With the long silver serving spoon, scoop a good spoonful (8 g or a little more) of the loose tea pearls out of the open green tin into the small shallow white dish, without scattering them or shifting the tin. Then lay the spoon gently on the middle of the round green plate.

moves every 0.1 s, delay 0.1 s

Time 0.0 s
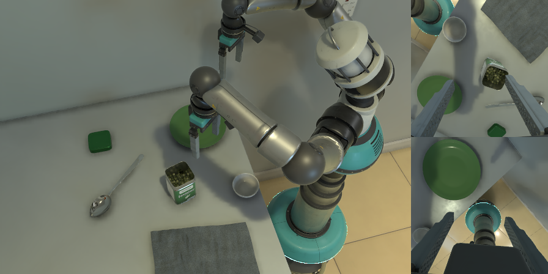C555 R514731478499600500557500582080e577686499 L496726403501600499443500418080e546683361

hold
L499500499
L497500496501500501500
L494501489502500502500
L490501482503501503500
L487502475503501504500e503512486
L484506469503501505500e504515483
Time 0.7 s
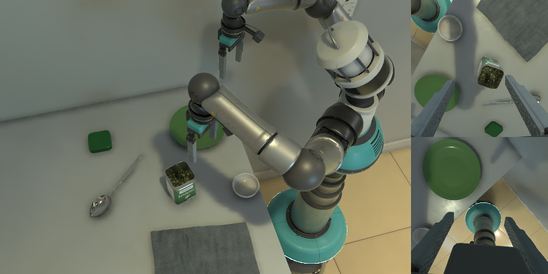C555 R514731478499600500557500582080e577686499 L494726398498600502443501418080e546686357

L482509465504502505500e502521480
L480514461504503505500e500527478
L479520459504504505500e499531479
L478526460503506505500e497534481
L477532462502508505500e493537484
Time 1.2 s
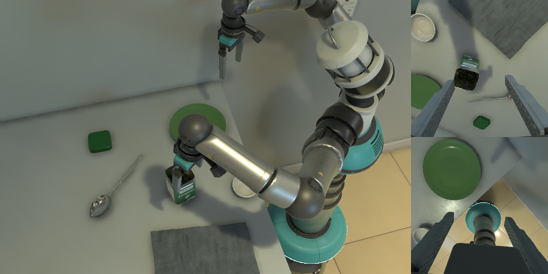C555 R514731478499600500557500582080e577686499 L483732379489599511439502421080e547699346

L477538468501509504500e489538488
L476542475499511503500e486540493
L475543483497513503500e482539498
L474543492496516503500e477536504
L473540501495517502500e476533509
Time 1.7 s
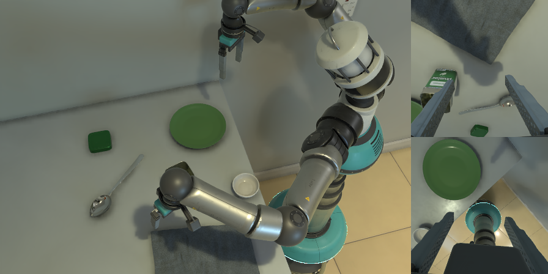C555 R514731478499600500557500582080e577686499 L468755362484597516423498436080e538724342

L472536508493518502500e474528514
L471529514491520503500e474522518
L472522517490520504500e475516520
Re500498502 L473514519490519504500e476510522
Re500501501 L474507520489519504500e478505523
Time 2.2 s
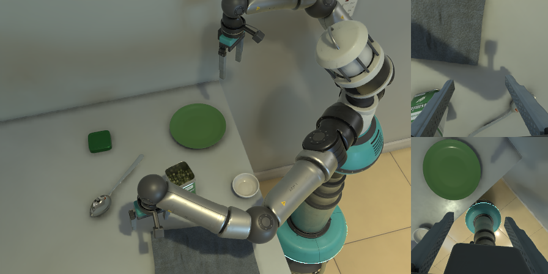C555 R514731478499600501557500582080e577685499 L453771369484598508406487469080e524735352

L475500519489517504500e480501522
L478496517489515504500e483499520
Re500501500 L482493515490513504500e487497517
L485492512492511504500e490497513
Re500501500 L489493509494508503500e493496511
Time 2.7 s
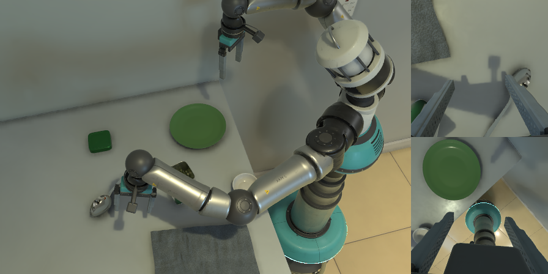C555 R514731478499600501557500582080e577686499 L441771378477597494403477501080e515735363

L493495506495505502500
L496497503
hold
hold
R505500504 L497500508494502499500
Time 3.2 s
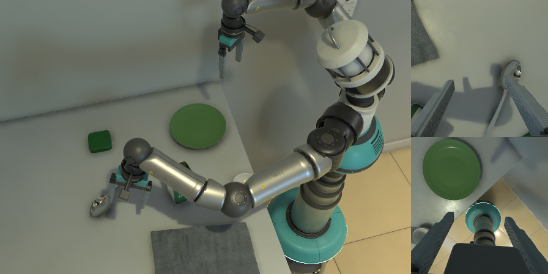C555 R514731478499600501557500582080e577686499 L439769380474596490404475509080e514734365

R512500509 L492500517487505497484
R523500519 L487500529478509496500
R532500525e532490530 L483500536470512496469
R537500528e537492530 L481500539468514498500
R538500529e537495530 L481502536471513499472
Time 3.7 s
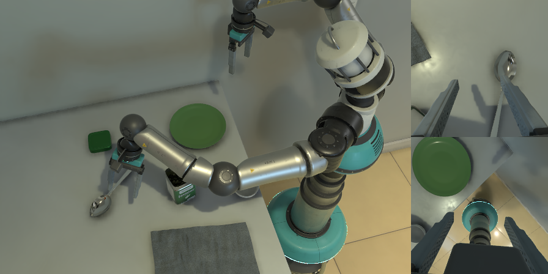C555 R523731485499600501557500582080e586683508 L433770391476591465405486527061e506733384

R537499528e536498528 L484505528478510501500
R537499528e536500526 L488509522485508502485
R537500527e536504524 L492520516490506501500
R535500526e535505521 L493528512494504501500
R526500521 L496526507497503501500
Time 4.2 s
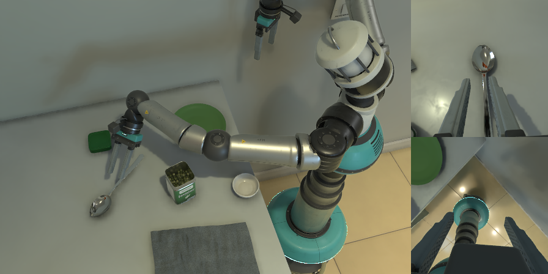C555 R546731502499600500557500582080e611683526 L426777406467571438412500547028e504737410

R516500512 L498517502
R507500505 L499510500500500500500
hold
hold
R500500499
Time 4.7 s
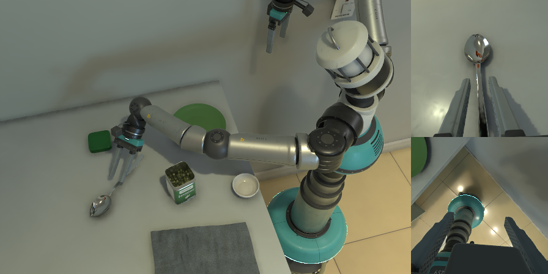C555 R552731507499600501557500582080e616684528 L425783408465570437412500548028e504740412

hold
hold
L500501500
L500503499
L500504499
L500505499
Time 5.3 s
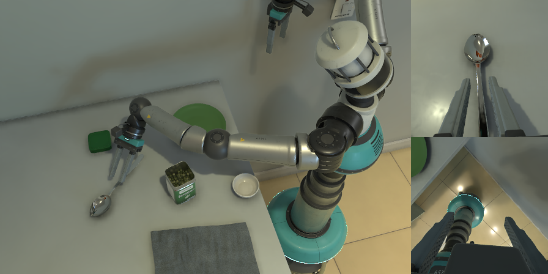C555 R552731507499600501557500582080e615684528 L425784408465570437412500548028e504740412

L500505499500499500500
L500505499
L500505500
L499505500
L499505500
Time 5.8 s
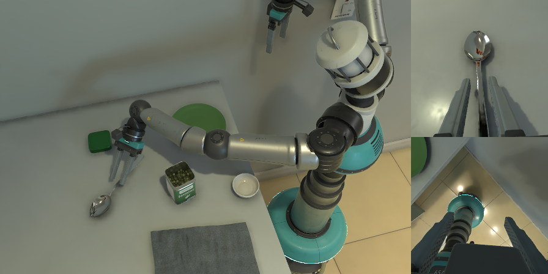C555 R552731507499600501557500582080e615684528 L425786407466570437412500547028e504741412

L500505500
L500505499
L500505499
L500504501
L500504501
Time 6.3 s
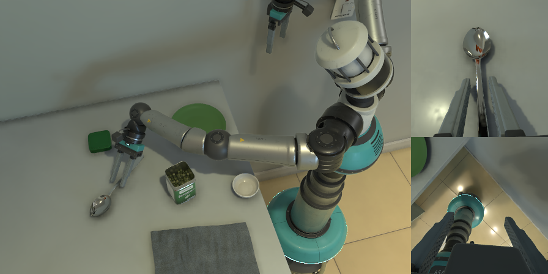C555 R552731507499600501557500582080e615684528 L425789407466570437412500547028e504743413

L500504500
L500503499
L500503500
L500503500
L500504500
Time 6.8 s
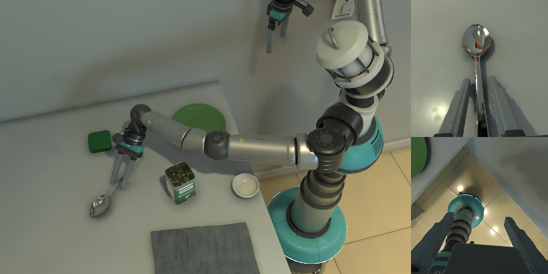C555 R552731507499600501557500582080e615684528 L425791407466570437412500547028e505744414

L500504500
L500503500
L500503500
L500500500
hold
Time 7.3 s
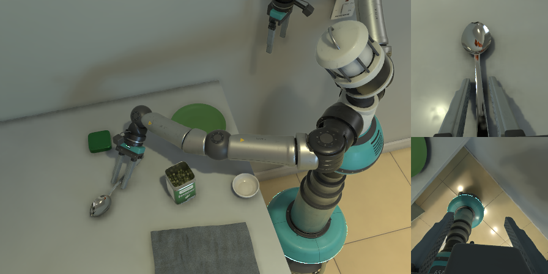C555 R552731507499600501557500582080e615684528 L425792407466569437412499547028e505744414

hold
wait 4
L500499500500500500472
hold
L500499500
hold
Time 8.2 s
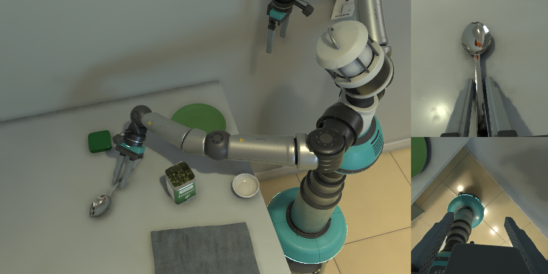C555 R552731507499600501557500582080e615684528 L425792407466570437412500548014e505744414

hold
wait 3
L500496500
L500490500
L500482500
L502476500500499499500
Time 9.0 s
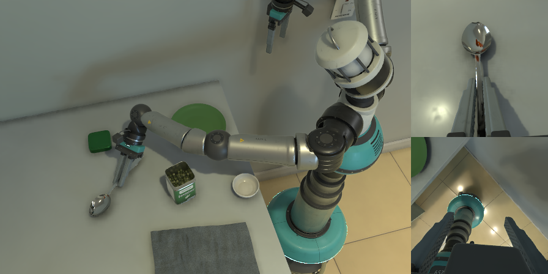C555 R552731507499600501557500582080e615684528 L425790407466570437412500548010e504743413

L509467504502498498500
L518460509506498497500
L529453513512497494500
L538449516516495492500e501472478
L540451517517495492500e503461479
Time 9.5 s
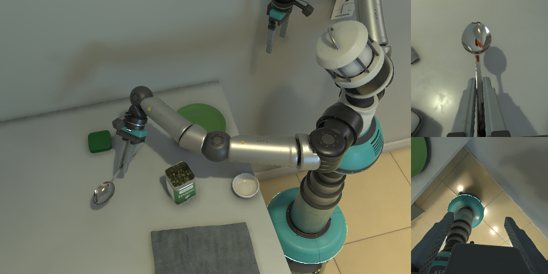C555 R552731507499600501557500582080e615684528 L432771410471577443411500545010e503734406

L537458514516495493500e507454479
L536462511516495493500e511454478
L539463510519495492500e514459475
L541465510521495491500e517467472
L538472507522495492500e514478471
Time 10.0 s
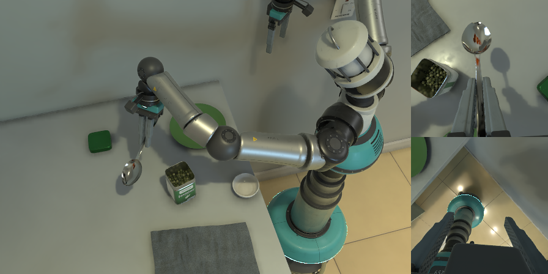C555 R552731507499600501557500582080e615684528 L453748418487594469407500537010e508712393

L534478505521495492500e513489470
L531483502521496493500e511498468
L530485500521496493500e513502465
L528490497521496493500e513509465
L525494496519497494500e512515467
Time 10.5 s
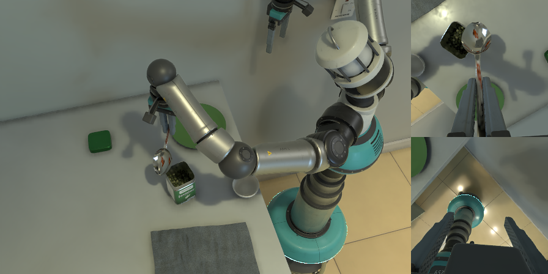C555 R552731507499600501557500582080e615684528 L472736419502600507405500530010e515707375

L518497497514498496500
L511498498509498497500
L505500499
hold
hold
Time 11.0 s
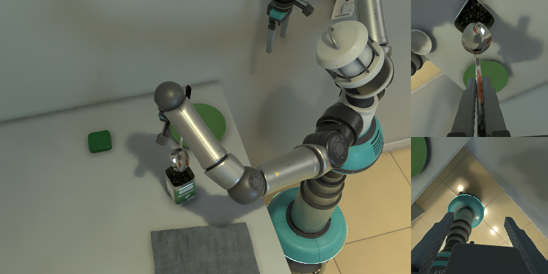C555 R552731507499600501557500582080e615684528 L481734418508595530403501525010e519713364

hold
L499504499501500500500
L499509497503500500500
L500516495504501499500
L500521493505501498500
L499523494505500499500
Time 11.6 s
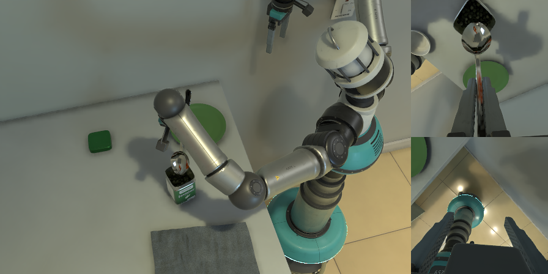C555 R552731507499600501557500582080e615684528 L480738417509594533403500526010e520716361

L499523496
L500522498501500500500
L500521498
L499519498
L499516498
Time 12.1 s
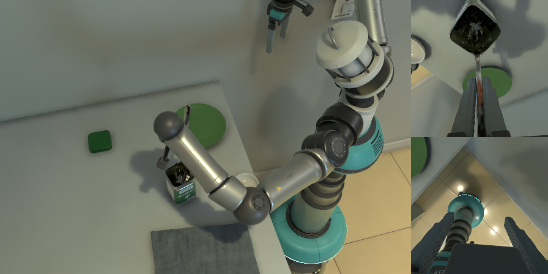C555 R552731507499600501557500582080e615684528 L480750415510592538403500526010e522723355

L500515499499500500500
L500514499
L500512499498500500500
L500510500496500501500
L500509501492500502500
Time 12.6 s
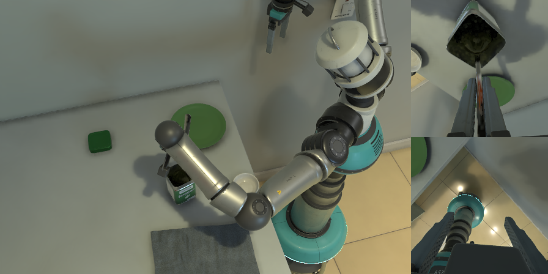C555 R552731507499600501557500582080e615684528 L480758414510593536403501526010e523726354

L500508502489500503500
L500505503489500503500
L501502502490500503500
L501499504490500503500e494488510
L501496506490500502500
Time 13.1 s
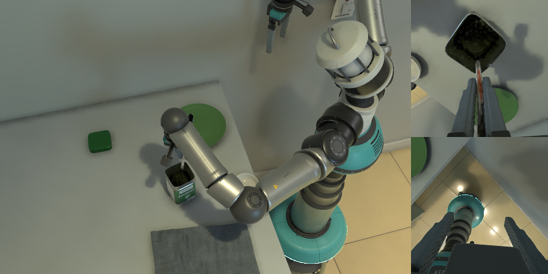C555 R552731507499600501557500582080e615684528 L480761415505598518403500526010e520724357

L502494508490500502500
L502494507491500503500
L502493506491500503500
L502492506492500502500
L501493506492500502500
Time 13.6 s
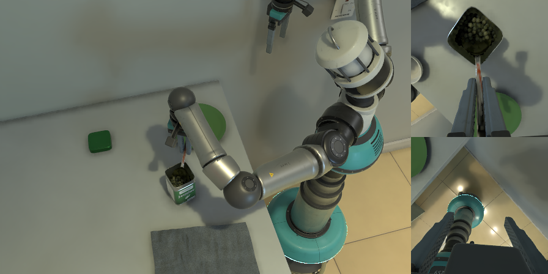C555 R552731507499600501557500582080e615684528 L481759418500600500403500526010e517717364

L501494506492500502500
L502496507491500502500
L502498507490500502500
L502499507492500502500e497489515
L501498506494500502500e499488513
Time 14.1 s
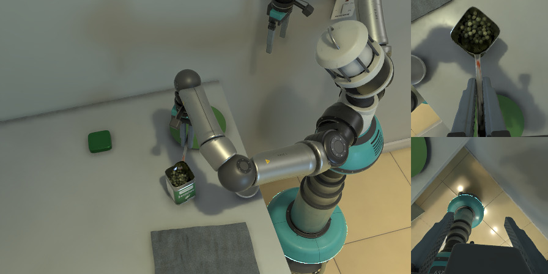C555 R552731507499600501557500582080e615684528 L482756422496599484403501526010e514712373

L501497506495500502500e499490511
L502497505496500501500e499491510
L502498504497500501500
L501498504498500501500
L501499504498500501500
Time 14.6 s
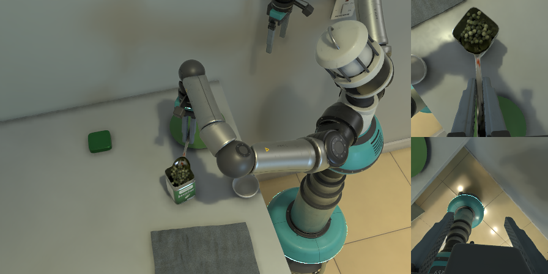C555 R552731507499600501557500582080e615684528 L483755425494597475403500526010e513707379

L501500503497500500500
hold
L500500501499500500500
hold
hold
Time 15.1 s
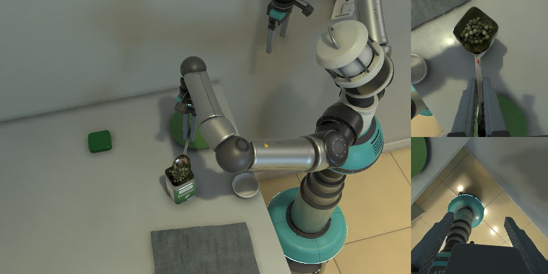C555 R552731507499600501557500582080e615684528 L483755426493596472403501526010e513706381

hold
hold
hold
hold
hold
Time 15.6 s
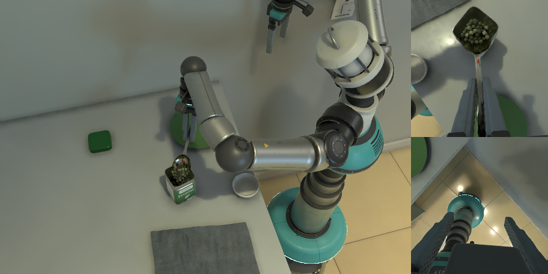C555 R552731507499600501557500582080e615684528 L483755426493596472403501526010e513706381

hold
hold
L500500500499500501500
L500501501498500501500
L501502503495500501500
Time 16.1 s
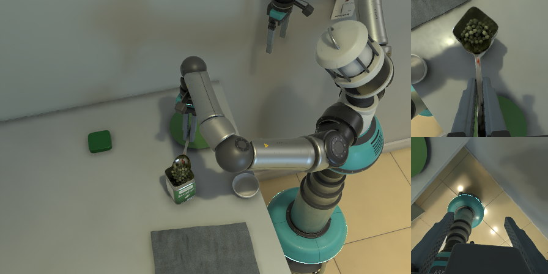C555 R552731507499600501557500582080e615684528 L483755426493596471403500526010e513706381

L501503504493500502500e500491514
L501504504492500502500e501488517
L501504503491500502500e500491518
L500504503489500503500
L500505502488500503500
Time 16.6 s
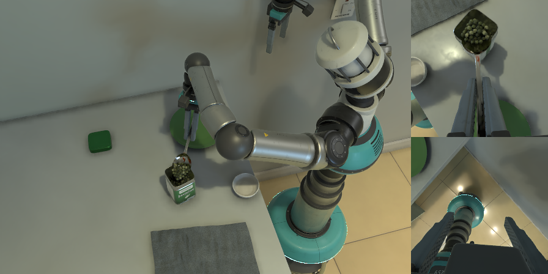C555 R552731507499600501557500582080e615684528 L484757428490591459403501526010e512702389

L501506502488500503500
L500506500487500504500
L499507498487500504500
L499508497486500504500
L499509496485499504500
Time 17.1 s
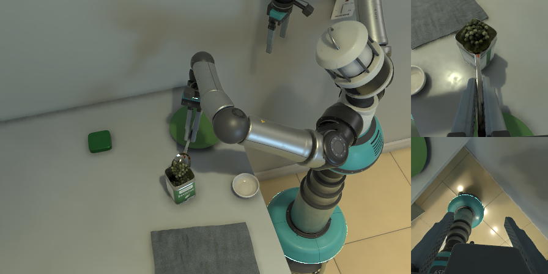C555 R552731507499600501557500582080e615684528 L484761428483576437403500526010e511703403

L500509497486500503500e499503523
L501505498490500503500e501499517
L504500499494500502500e502497510
L512496501498500500500e504493503
L521494503501500499500e505490499
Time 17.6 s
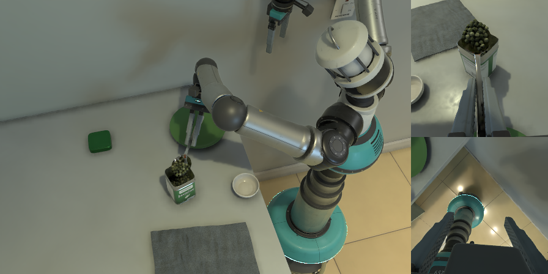C555 R552731507499600501557500582080e615684528 L484764426480562424403500525010e511703410

L529496505502500499500e505490499
L533499506502500499500e507487502
L537502506502500499500e510485506
L539503506502499499500e509488507
L536504505502499498500e505493507
